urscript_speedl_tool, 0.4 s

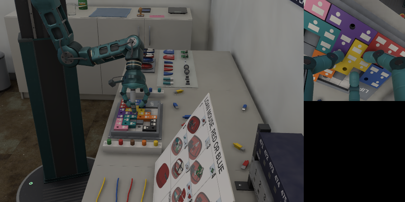R -65 642 1158, 2 100 -1, 6 1 100, 38, tips 0 -29 152, 23 13 152, -23 13 151. Base. Camera 687, 0 47 88, 100 0 0

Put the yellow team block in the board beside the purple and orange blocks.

speedl(in_tool([-0.001, 0.000, -0.010, 0.00, 0.00, 0.00]), a=5)
rq_move(180)
set_thumb([0.000, -0.002, 0.000])
set_index([0.005, 0.003, 0.003])
set_middle([-0.004, 0.000, 0.003])
set_base([0.000, 0.000, 0.000])
